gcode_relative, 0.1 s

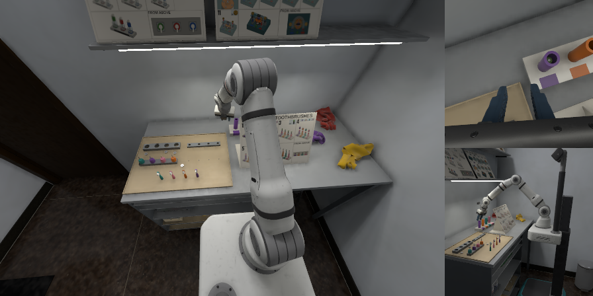R 731 74 154, 41 -11 -90, -24 -97 0, 34. Base. Camera 0 145 759, 63 -4 -77, -7 -100 0

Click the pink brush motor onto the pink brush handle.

G91 G1 X-10.8 Y20.8 Z-2.8 A0.0 B0.1 C1.1 S33.8
